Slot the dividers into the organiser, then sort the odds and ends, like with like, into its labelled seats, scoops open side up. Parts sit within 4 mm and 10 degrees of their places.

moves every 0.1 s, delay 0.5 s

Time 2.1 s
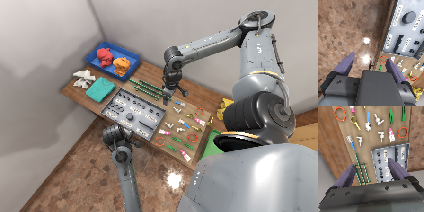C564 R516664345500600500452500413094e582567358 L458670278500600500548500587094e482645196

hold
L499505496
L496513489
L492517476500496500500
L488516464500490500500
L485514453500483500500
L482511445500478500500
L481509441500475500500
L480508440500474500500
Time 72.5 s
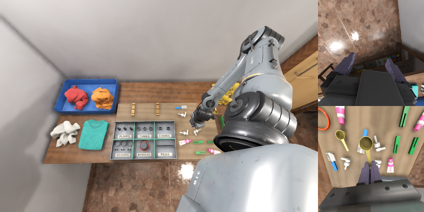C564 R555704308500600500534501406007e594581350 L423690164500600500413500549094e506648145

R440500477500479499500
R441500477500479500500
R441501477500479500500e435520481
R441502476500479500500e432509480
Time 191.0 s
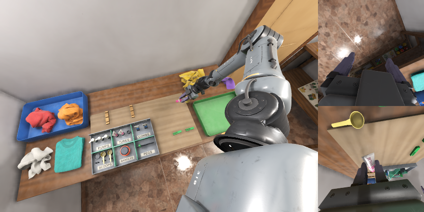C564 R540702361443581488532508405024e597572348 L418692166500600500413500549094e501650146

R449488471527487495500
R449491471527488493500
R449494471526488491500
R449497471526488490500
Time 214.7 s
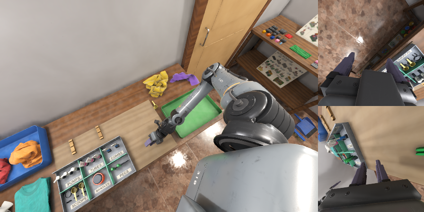C565 R484712281441573465574566512030e569613344 L421691163500600500412500548094e505649145

R522504515480529485500
R519504514482529486500
R516505512485525488500
R513507508489518490500
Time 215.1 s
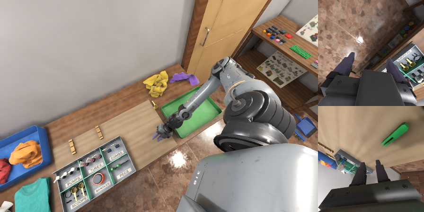C565 R496713290444576467581541458030e577606346 L421691163500600500412500548094e505649145

R508510506493511494500
R503511503497505498500
R501507500
hold
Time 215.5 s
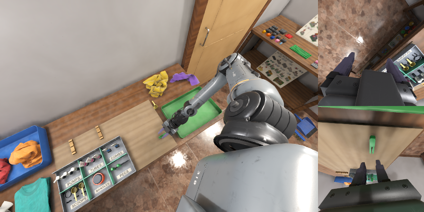C565 R505715296447579468560509421030e582603346 L421691163500600500412500548094e505649144

hold
R500500500
R500501500
R500507500
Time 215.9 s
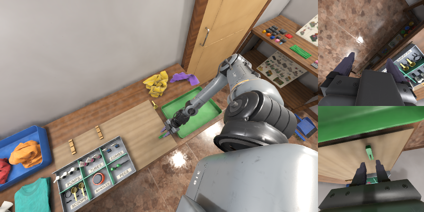C565 R507719297448580469552500414030e583604345 L421691163500600500412500548094e505649144

R500513499
R501516499
R501516500
R500512500
R500508500
R500504500
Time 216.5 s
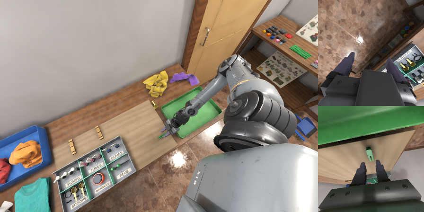C565 R507721297448580469552500415030e582606344 L421691163500600500412500548094e505649144

R500501501
hold
R499500500500499500480
R500500500
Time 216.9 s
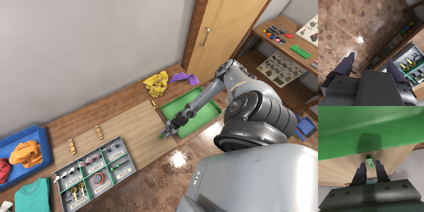C565 R507727297448580469552500415030e581610343 L421691163500600500412500548094e505649144

hold
hold
hold
hold
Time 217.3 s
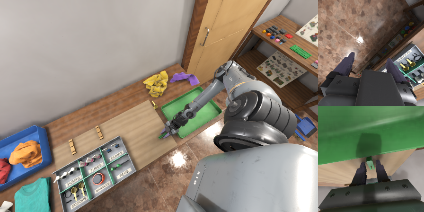C565 R507728297448580469552500415030e580610342 L421691163500600500412500548094e505649144

hold
R500500500500500500494
hold
hold
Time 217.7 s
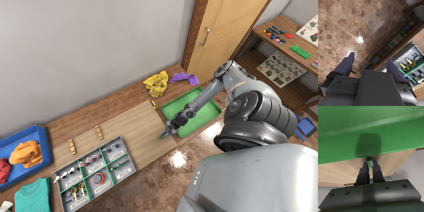C565 R507728297449580468553500415015e580610343 L421691163500600500412500548094e505649144

R500491500
R499482499501499500500
R495480497503495502500
R490482493506490505500
R484485488511482509500e493497504
R479487485515476512500
R474487483517473515500
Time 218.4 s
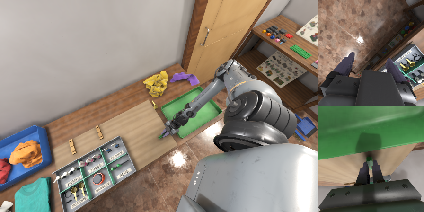C565 R507724297449580469553501415015e581607344 L421691163500600500412500548094e505649145

R474489481518471515500
R473490481519471515500
R472490481519472516500
R472490481519472516500
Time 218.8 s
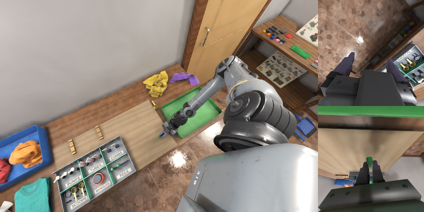C565 R500717292447578468572521433015e579606345 L421691163500600500412500548094e505649145

R473491480520472516500
R472491480521473517500e477509498
R472492480521473517500
R472492481521473516500
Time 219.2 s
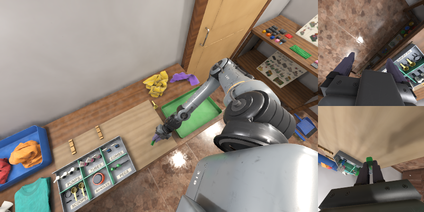C565 R488712284443575465582553479015e573610345 L421691163500600500412500548094e505649145

R472492481521474517500
R473493480521474517500
R473493480522474517500
R472493480522475517500
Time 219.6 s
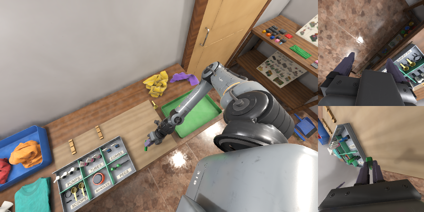C565 R476708275440571463564570531015e563615344 L421691163500600500412500548094e505649145

R472493480522475518500
R474494481523475518500
R476496483523476518500
R478497484523477517500e470499494
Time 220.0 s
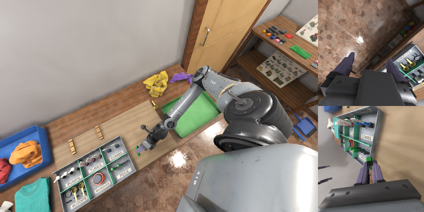C565 R464705266437567461524565572015e552618341 L421691163500600500412500548094e505649145

R480498486522478516500
R483501489518482514500
R488506491512488510500
R493510495507494505500
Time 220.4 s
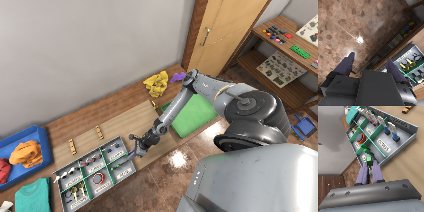C565 R452703258434563459478536591015e540621338 L421691163499600500412500548094e505649145

R497511498503497502500
R500508500
hold
hold
